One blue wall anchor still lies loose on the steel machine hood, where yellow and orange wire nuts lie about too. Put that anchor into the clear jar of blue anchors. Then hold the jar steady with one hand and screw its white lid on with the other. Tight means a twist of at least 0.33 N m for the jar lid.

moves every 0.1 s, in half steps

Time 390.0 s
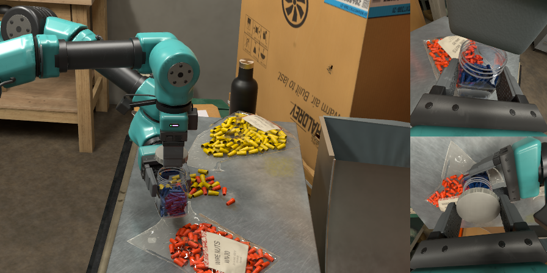C530 R491678541500600500493500600066 L491697541529521407405500470062

R506538497
R502530498
R500518500
R498512500
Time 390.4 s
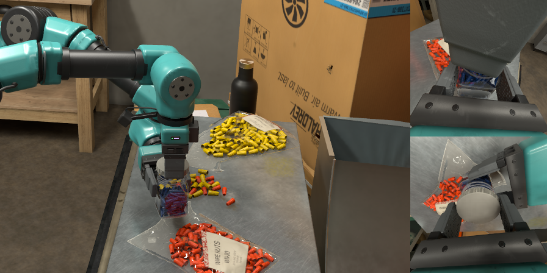C530 R492683541500600500493500600066 L491697541529521407405500470062

R500506500
R500502500
hold
hold
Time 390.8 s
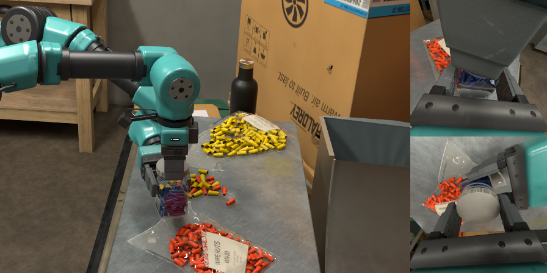C530 R492684541500600500493500600066 L491697541529521407405500470062

R500502500500500502504
R500504500
R500508498
R498510498
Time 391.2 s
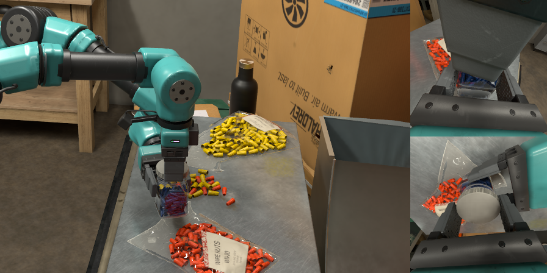C530 R492685540500600500493500600066 L491697541529521407405500470062

R500512500
R500510500
R500510500
R500508500500504500500
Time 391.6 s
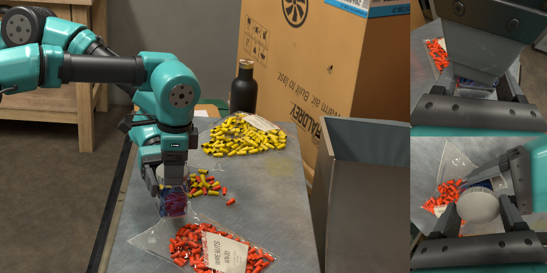C530 R492687540500600500494500600066 L491697541529521407405500470062

R500506500500522500500
R500504500500546500500
R500504500500572500500
R500504500500590500500
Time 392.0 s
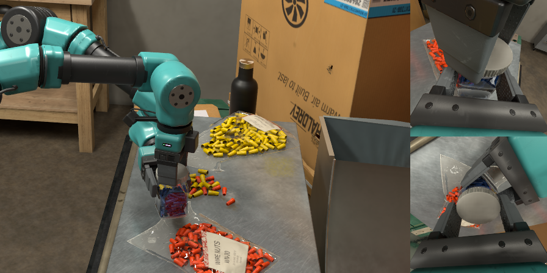C530 R492687540500600500534500594066 L491697541529521407405500470062

R500504500500598500500
R500504502500600500500
R500506502500600500500
R500506502500598500500
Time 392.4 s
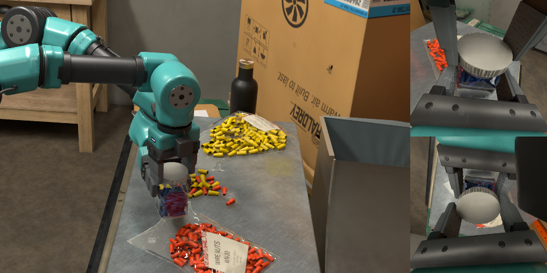C530 R492687540499600500588500547066 L491697541529521407405500470062

R500504500500598500500
R500504500500600498500
R500506502498602498500
R502506502498600500500
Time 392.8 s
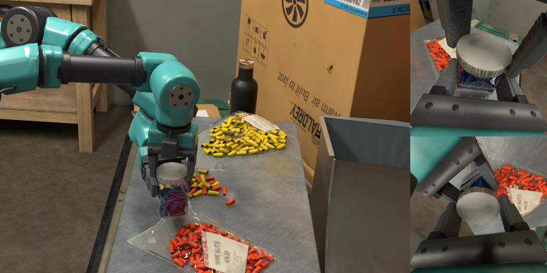C530 R491687540499600500597501475066 L491697541529520407405500470062

R502506502500600500500
R502504500500600498500
R502504502500600498500
R502506502498600498500
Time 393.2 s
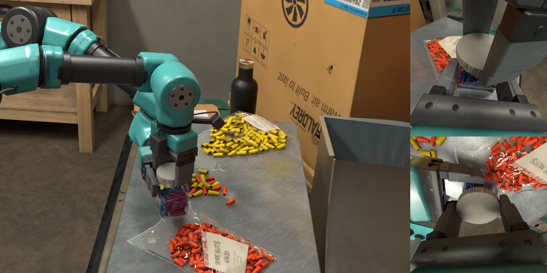C530 R491687540499600501555501417066 L492697541529520407405500470062

R502506500498600498500
R502506500498600498500
R502504500498600498500
R502506500498596500500
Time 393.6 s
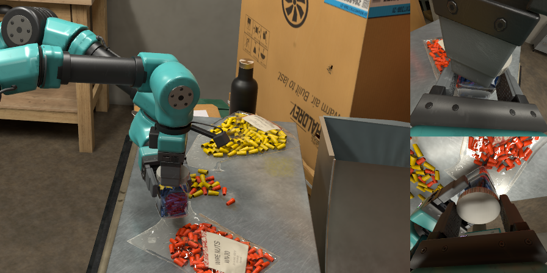C530 R491688540500600501485501401066 L492697541529520407405499470062

R502506500498582500500
R502504500498562500500
R502504500498536500500
hold
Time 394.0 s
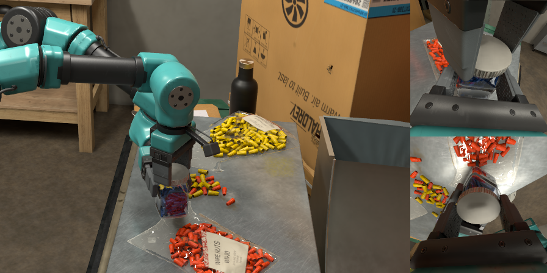C530 R491688541500600501449501414066 L492697541529520407405499470062

hold
R502504498498500500510
R502504498498500500508
hold
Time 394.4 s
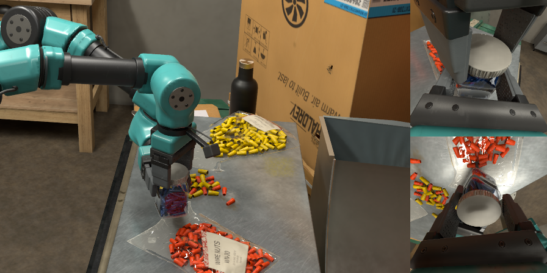C530 R492688540500600501449500414074 L491697541529520407405500470062

hold
R500500500500496500500
R500500500500478500500
R500500500500456498500
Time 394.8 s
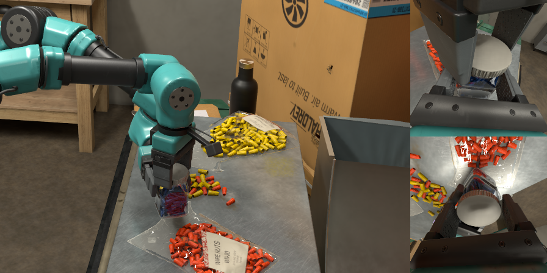C530 R492688540500600500460500409074 L491697541529521407405500470062

R500500500500430498500
R500500500500412500500
R500500500500404500500
R500500500500402500500
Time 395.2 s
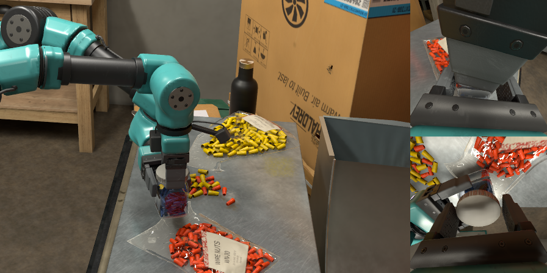C530 R492688540500600500524500403074 L491697541529521407405500470062

R500500500500402500500
R500500502500404500500
R500500500500404500500
R500500500500404500500
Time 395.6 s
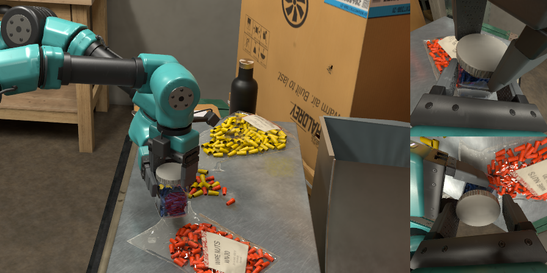C530 R492688540500600500582500443074 L491697541529521407405500470062

R500500500500404500500
R500500500500402500500
R500500500500404500500
R500500500500404500500
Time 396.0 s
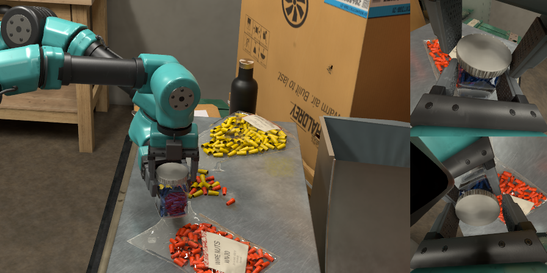C530 R492688540500600500599500513074 L491697541529521407405500470062

R500500500500402500500
R500500500500406500500
R500500500500420500500
R500500500500442500493
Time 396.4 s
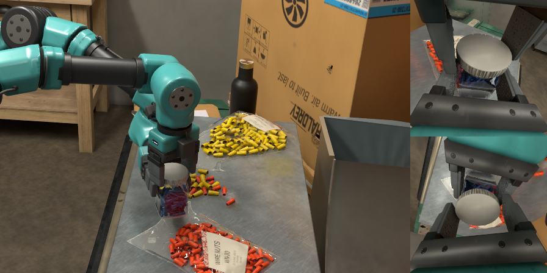C530 R492688540500600500572500569073 L491697541529521407405500470062

R500500500500468500500
R500500500500490500493
hold
R500500500500504500500
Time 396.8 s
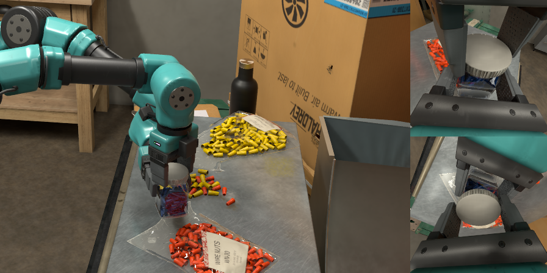C530 R492688540499600500566500575066 L491697541529521407405499470062

R500500500500520498493
R500500500500542498504
R500500500500566500500
R500500500500582500500
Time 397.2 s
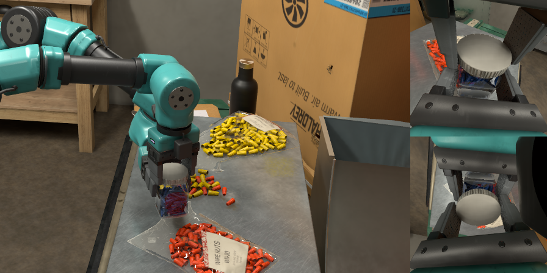C530 R491688540500600500589500546066 L491697541529520407405500470062

R500500500500590500500
R502500500500592500500
R502500500500590500500
R500500500500590498500
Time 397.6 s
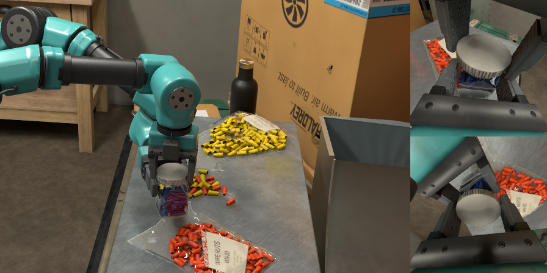C530 R491688540499600500598501480066 L491697541529520407405500470062

R500500500500590498500
R502500500498590500500
R502500500498590500500
R502500500498590498500
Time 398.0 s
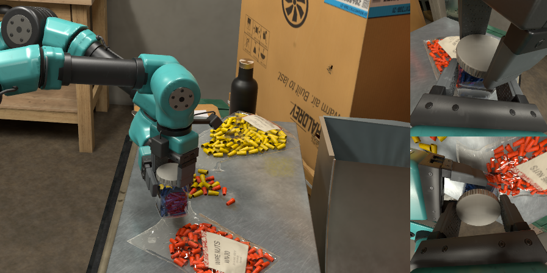C530 R491688540499600500564501423066 L491697541529520407405500470062

R502500500500590498500
R502500500500590498500
R502500500498590500500
R502500500498588500500
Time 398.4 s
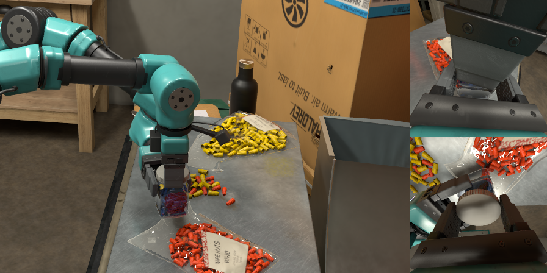C530 R491689541499600501503501400066 L492697541529520406404499471062

R502500500498574498500
R502500498498558498500
R500500500500534500500
R500500500
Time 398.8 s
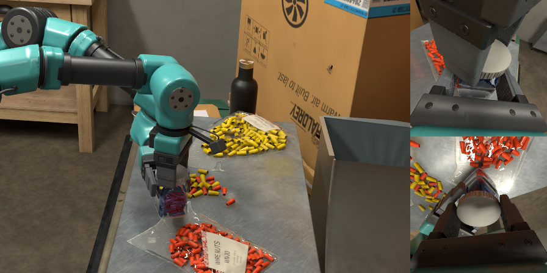C530 R492689540500600500470500405066 L491697541527520406404500472063

R500500500500506500500
R500500500
hold
R500500500500506500492 L502500500500494500500
R500500500500522500500
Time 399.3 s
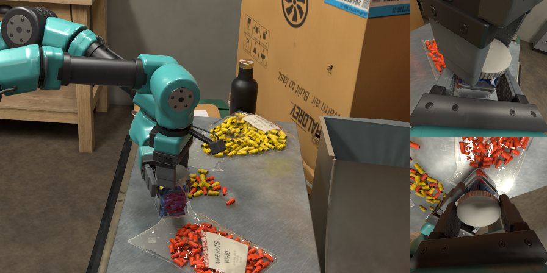C530 R492689540500600500469500405066 L491697541529520406404500471062

R500500500500536500500
R500500500500530500500
R500500500500518500500
hold
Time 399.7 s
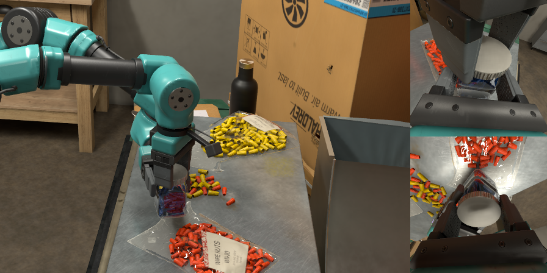C530 R492689540500600500456500410066 L491697541527520406404500473063

hold
hold
hold
R500498500500508500510
R500498500500508500509
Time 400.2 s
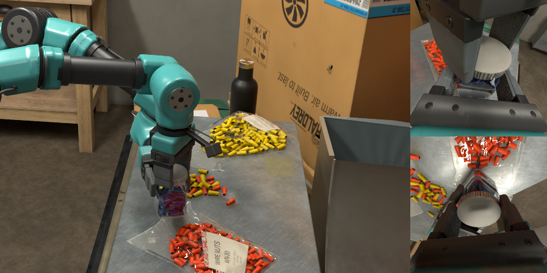C530 R492689540500600500455500411070 L491697541528520406404500471063

L500498500
hold
R500494500 L500500500500502500500
R500482500 L500500500
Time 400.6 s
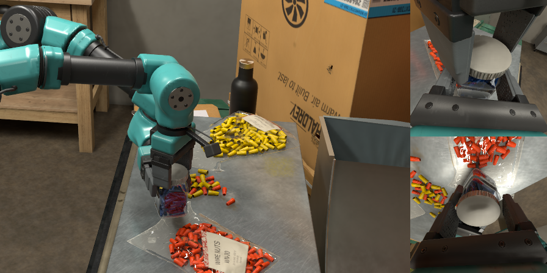C530 R492688540500600500452500412075 L491697541530521407405500469063

R500462496
R497444488500502500500
R489434473500504500500 L508500501500498500500
R478432452500506500500 L518500502502492500500
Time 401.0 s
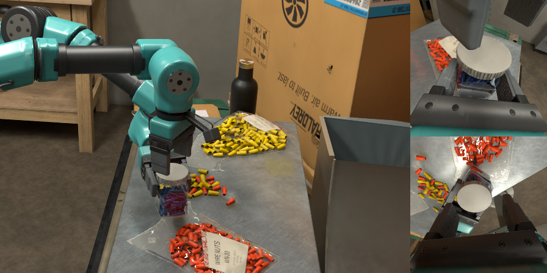C530 R491677537500600500451500413075 L492697541530521407405500469063

R470440433500510500500 L539502503504480500500
R462448420500512500500 L561504507506468499500
R457458414500512502500 L583502516508456499500
R457464425500510500500 L594498525506446499500
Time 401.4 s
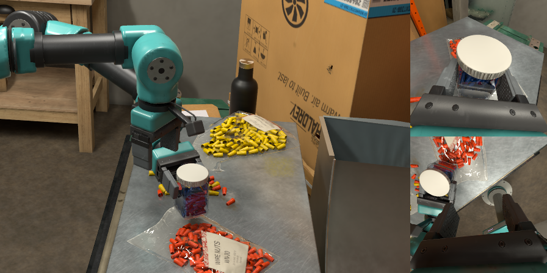C530 R483665521500600500444500417075 L504698543550525417414502449063

R465472442500508500500 L597494535504440500500
R475480461500506500500 L592494541502438500500
R487492477 L582496547502438500500
L568500548500440498500
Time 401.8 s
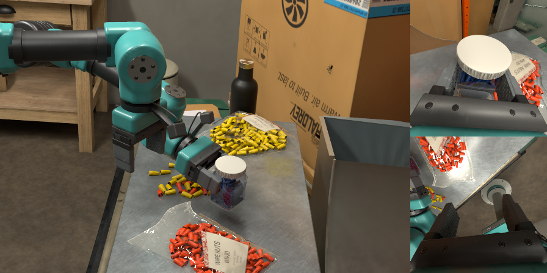C530 R477661512500600500441501420075 L524697552580526447444503417063

L558502547498442496500
L547504553498442496500
R500500500 L539508554495440495500
L526512551495446495500
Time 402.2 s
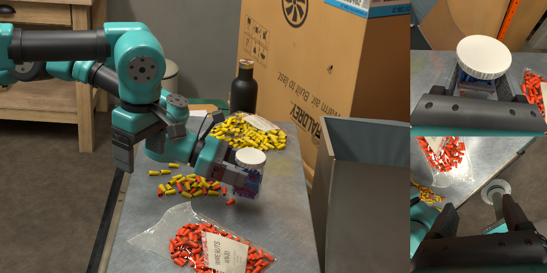C530 R477661512500600500441500420075 L534699563596524485484502401063

L515516541497456494500
L508522529498470496500
L504530516498482498500
L503530508
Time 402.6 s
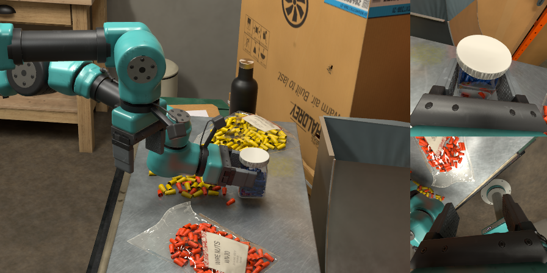C530 R477661512500600500441500420075 L537704570597521507508500400063

L502528502500498498500
L502522500
L502512498500500500523
L500504500
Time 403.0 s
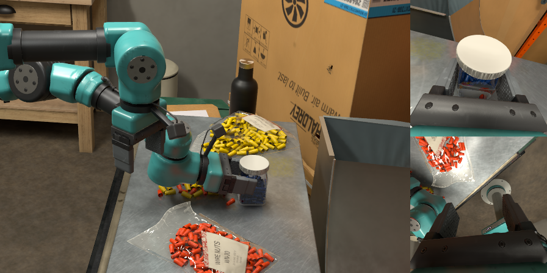C530 R477661512500600500441500420075 L537708570597521508509500400064

L500502500
hold
hold
hold
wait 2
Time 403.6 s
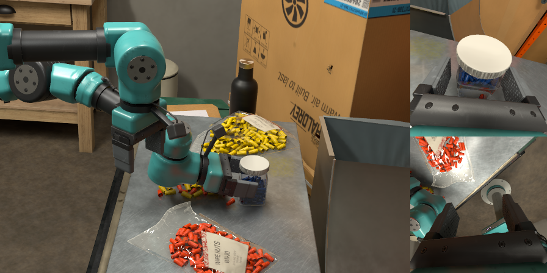C530 R477661512500600500441500420075 L537709570597521508508500400086

L486496500
L469490498
L447474492
L428462490
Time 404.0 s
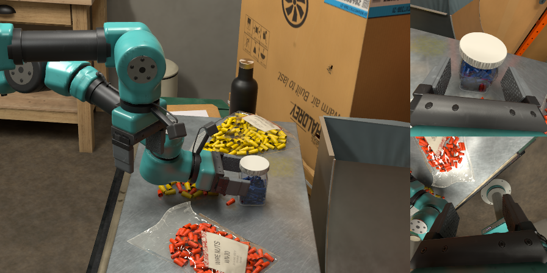C530 R477661512500600500441500420075 L531706569597521508508500400086

L418446492
L425446495
L445456499
L468472500
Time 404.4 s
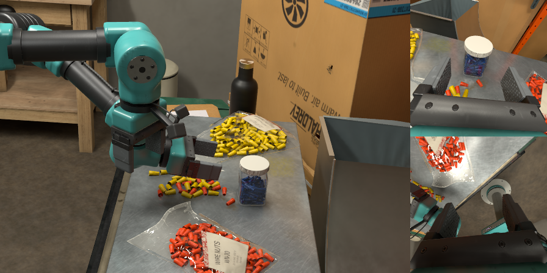C530 R477661512500600500441500420075 L515695568598521508508500400086

L486488500
L494494499
L500502500
hold
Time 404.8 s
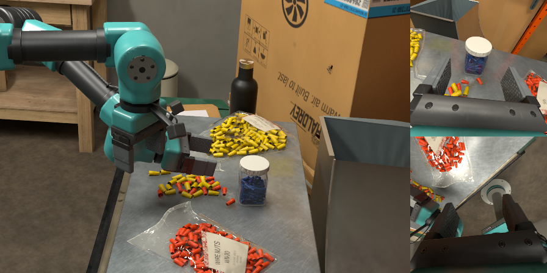C530 R477661512500600500441500420075 L513694568597521508509500400086

hold
hold
hold
hold
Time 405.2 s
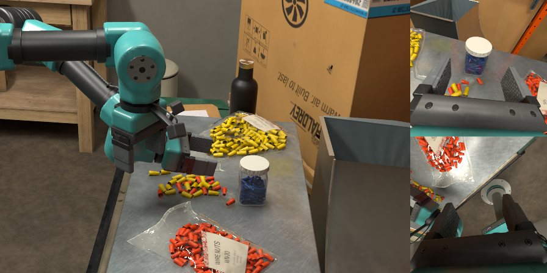C530 R477661512500600500441500420075 L513694568597521508509500400086

hold
hold
hold
hold
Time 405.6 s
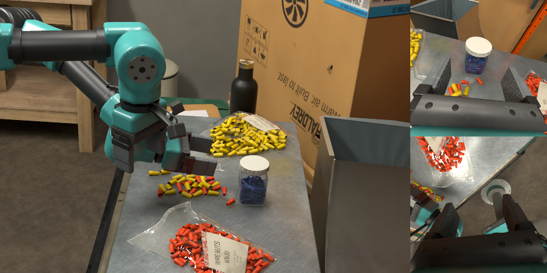C530 R477661512500600500441500420075 L513694568597521508509500400086

done
